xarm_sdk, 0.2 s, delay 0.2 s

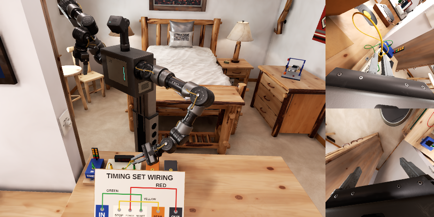R 332 -93 1380, 5 -28 -96, 13 95 -27, 110. L 401 452 1007, 66 -60 -45, -37 -78 50, 11. Base. Camera 890 1073 1796, -65 -56 -51, -66 75 2
right.set_servo_cartesian([331.7, -92.6, 1380.2, -164.0, 5.1, 173.6])
right.set_gripper_position(850)
left.set_servo_cartesian([401.0, 452.2, 1006.7, 132.2, -47.5, 13.9])
left.set_gripper_position(87)
base.move(0.0, 0.0, 0.0)

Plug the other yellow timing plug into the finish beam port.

right.set_servo_cartesian([331.9, -92.8, 1380.2, -164.0, 5.2, 173.6])
left.set_servo_cartesian([326.2, 497.3, 974.4, 163.6, -64.2, -33.7])
left.set_gripper_position(0)
